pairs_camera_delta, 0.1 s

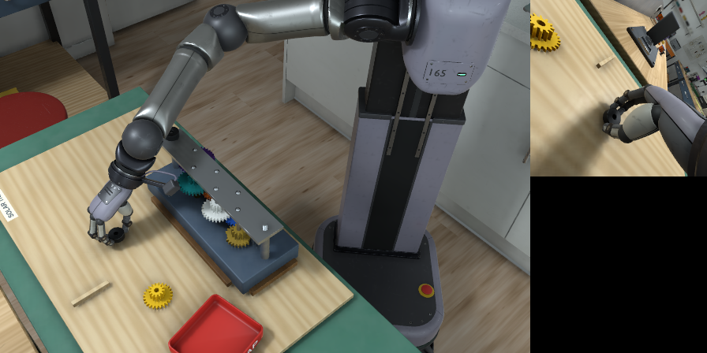R -281 107 1044, -1 68 74, -76 47 -44, 23, tips 12 21 104, 21 56 105, 5 57 105, -8 36 46. Base. Camera 1730, 1 -68 -74

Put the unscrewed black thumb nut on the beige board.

position x=+1 y=+0 z=+1 rotation rx=+0.2 ry=+0.0 rz=-0.2 grip=+4 thumb thumb_x=+0 thumb_y=-2 thumb_z=+0 index index_x=+0 index_y=+3 index_z=+0 middle middle_x=+0 middle_y=+3 middle_z=+0 ring ring_x=+0 ring_y=+0 ring_z=+0 | base forward=+0 left=+0 turn_left=+0.0
